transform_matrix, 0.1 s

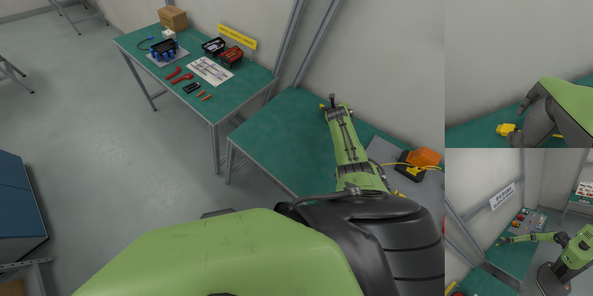R 572 -657 25, 71 -9 -69, -4 -100 9, 18, tips 15 24 124, 15 71 125, 7 43 74, -10 40 66. Base. Camera 116 -12 595, 48 -9 -87, -18 -98 0
matrix: 0.698 -0.035 0.715 0.572 0.037 -0.996 -0.085 -0.657 0.715 0.085 -0.694 0.025; gripper: 0.018; thumb: 0.015 0.024 0.124; index: 0.015 0.071 0.125; middle: 0.007 0.043 0.074; ring: -0.010 0.040 0.066
base: 0.000 0.000 0.000

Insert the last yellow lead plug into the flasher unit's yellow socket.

matrix: 0.700 -0.021 0.714 0.586 0.042 -0.997 -0.070 -0.659 0.713 0.079 -0.697 0.013; middle: 0.007 0.044 0.073
